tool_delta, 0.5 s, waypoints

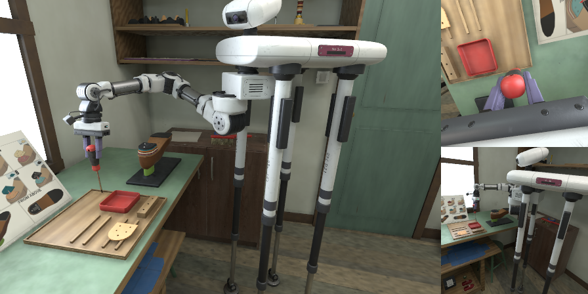R -460 346 835, -3 99 -15, -98 0 18, 32. Base. Camera 521, 1 35 94, 100 -2 0

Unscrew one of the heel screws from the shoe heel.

R482501501500481501497 B500500500
